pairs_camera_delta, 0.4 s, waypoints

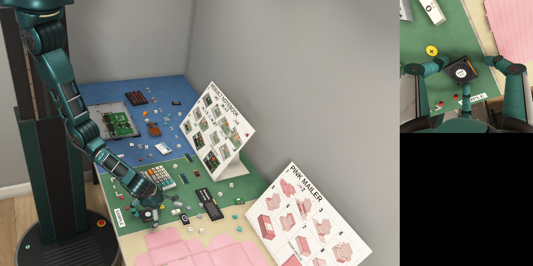R -198 323 1389, -14 78 60, -56 45 -70, 77, tips 0 -47 153, 40 23 152, -40 23 152. Base. Camera 1139, 14 -78 -61

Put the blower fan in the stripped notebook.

position x=+0 y=+0 z=+0 rotation rx=+0.0 ry=+0.1 rz=-0.1 grip=-7 thumb thumb_x=+0 thumb_y=+6 thumb_z=+0 index index_x=-5 index_y=-3 index_z=+0 middle middle_x=+4 middle_y=-2 middle_z=+0 | base forward=+0 left=+0 turn_left=+0.0
